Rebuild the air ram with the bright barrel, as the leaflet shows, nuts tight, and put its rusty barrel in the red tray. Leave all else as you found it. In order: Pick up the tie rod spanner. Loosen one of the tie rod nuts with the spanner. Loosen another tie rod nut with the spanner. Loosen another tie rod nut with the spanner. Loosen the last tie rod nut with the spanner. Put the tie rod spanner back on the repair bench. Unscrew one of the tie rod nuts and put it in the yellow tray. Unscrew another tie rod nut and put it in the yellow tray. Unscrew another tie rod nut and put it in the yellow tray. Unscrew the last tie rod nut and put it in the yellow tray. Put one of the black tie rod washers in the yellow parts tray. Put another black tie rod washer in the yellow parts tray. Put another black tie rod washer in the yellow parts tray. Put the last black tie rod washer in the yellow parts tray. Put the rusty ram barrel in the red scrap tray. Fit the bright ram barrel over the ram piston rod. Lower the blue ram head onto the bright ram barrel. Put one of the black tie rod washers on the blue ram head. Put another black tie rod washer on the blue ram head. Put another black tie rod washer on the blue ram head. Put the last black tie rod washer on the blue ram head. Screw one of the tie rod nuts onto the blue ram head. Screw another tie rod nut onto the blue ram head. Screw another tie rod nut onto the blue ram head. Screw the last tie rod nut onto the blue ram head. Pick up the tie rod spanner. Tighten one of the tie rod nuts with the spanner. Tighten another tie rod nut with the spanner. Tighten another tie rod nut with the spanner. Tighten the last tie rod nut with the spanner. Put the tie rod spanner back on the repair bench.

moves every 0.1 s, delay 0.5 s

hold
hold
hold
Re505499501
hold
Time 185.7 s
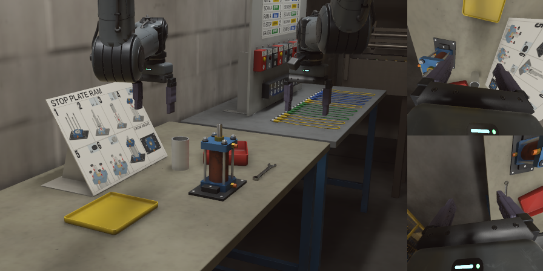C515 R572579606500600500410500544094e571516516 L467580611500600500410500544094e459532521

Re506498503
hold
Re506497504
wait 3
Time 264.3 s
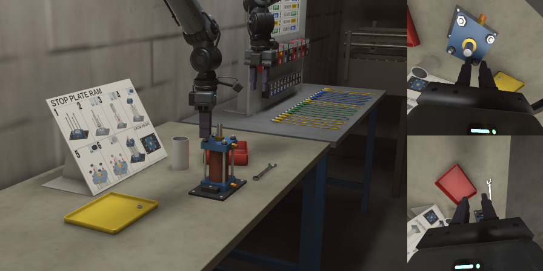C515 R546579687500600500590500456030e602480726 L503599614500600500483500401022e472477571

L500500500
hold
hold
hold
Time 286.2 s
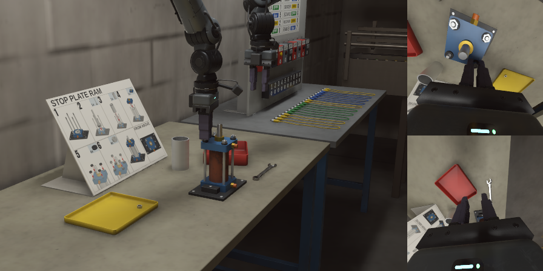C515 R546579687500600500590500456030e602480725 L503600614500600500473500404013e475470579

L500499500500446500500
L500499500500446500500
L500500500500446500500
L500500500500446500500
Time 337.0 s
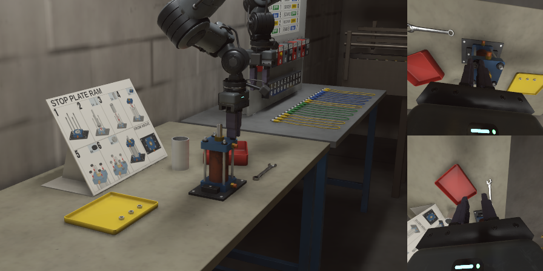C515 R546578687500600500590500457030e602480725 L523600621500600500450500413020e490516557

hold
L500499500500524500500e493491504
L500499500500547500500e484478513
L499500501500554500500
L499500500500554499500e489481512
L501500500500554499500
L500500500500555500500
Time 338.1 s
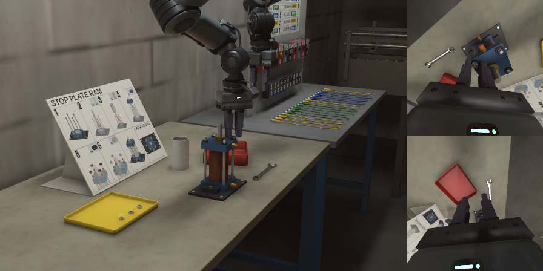C515 R546578687500600500590500457030e602480725 L523600621500600500404500472021e485508562

L500500500500555500500
L500500500500554500500
L500500500500554500500e499479518
L500500500500555500500
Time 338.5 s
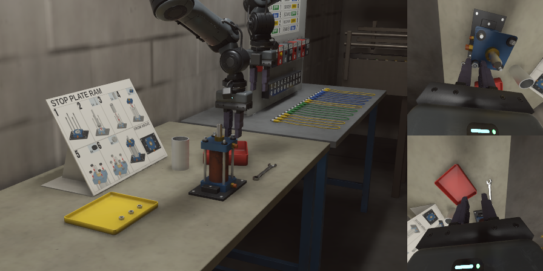C515 R546579687500600500590500457030e602480725 L523600621500600500415500553021e482501567

L499499501500555500500
L500499500500554500500e500490507
L500500500500554500500e500498501
L500501499500554500500e500500500
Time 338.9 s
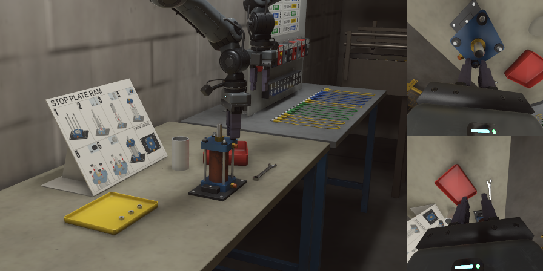C515 R546578687500600500590500457030e602480725 L523600621500600500483500598021e480493573

L500500500500554500500e500500500
L500500500500555500500e499501498
L500500500500555500500e500499500
L500500500500554500500e500500500
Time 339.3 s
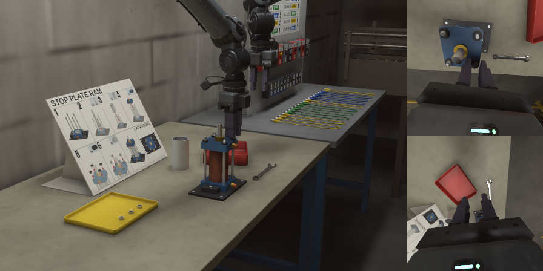C515 R546578687500600500590500457030e602480725 L523600621500600500562500579021e481486580

L500500500500555500500e499500499
L500500500500555500500e499502498
L500500500500555500500e499501498
L500500500500554500500e500499500
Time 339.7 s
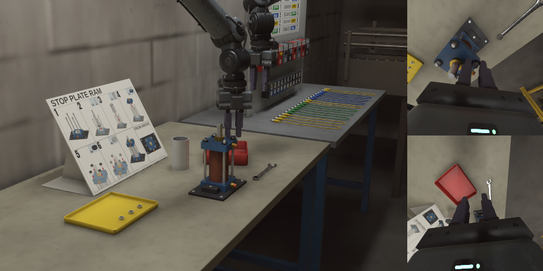C515 R546578687500600500590500457030e602480725 L523600621500600500600500507021e481486579

L500500500500554500500e500498501
L500500500500555500500
L501500500500555500500
L500499501500551500488
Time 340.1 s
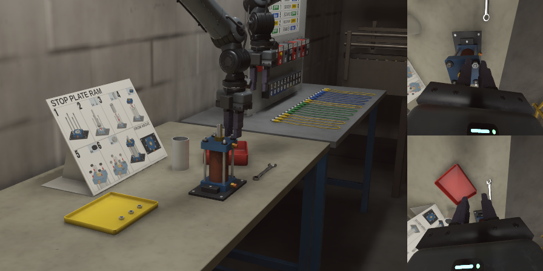C515 R546579687500600500590500457030e602480725 L523600621500600500571500430021e481486579

L499500500500531500500
L499500500500510500500
L500500499
hold
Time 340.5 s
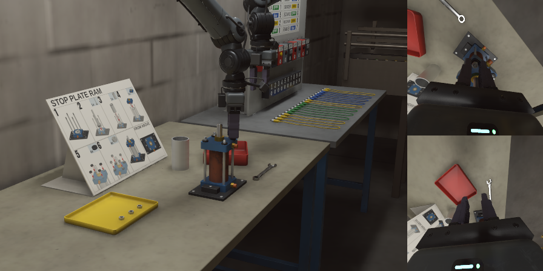C515 R546579687500600500590500457030e602480725 L523600621500600500496500400021e481484581

hold
L500500500499496500500
L501500500499475500496
L501500500500453500500
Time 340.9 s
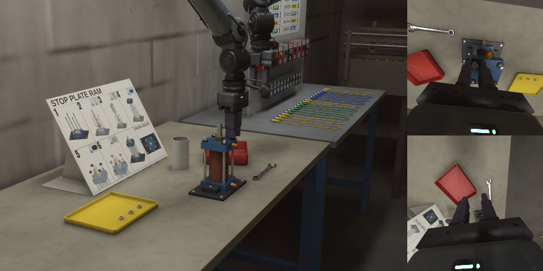C515 R546578687500600500590500457030e602480725 L523600621500600501449500414018e483478586

L501500500501443500500
L501500500500441500500
L501500500500441499500
L501500500501441499500
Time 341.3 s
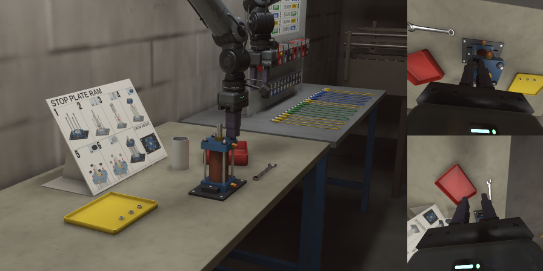C515 R546578687500600500590500457030e602480725 L523600621500600500451500413013e483479586

L501500501501442500500
L501500501500442500500
L500500501500441499500
L500500501500441500500
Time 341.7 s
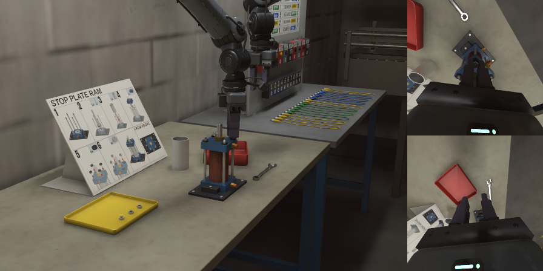C515 R546578687500600500590500457030e602480725 L523600621499600500529500404013e481487578

L500500501500441500500
L500500501501441500500
L500500501501442500500
L499500501500442500500
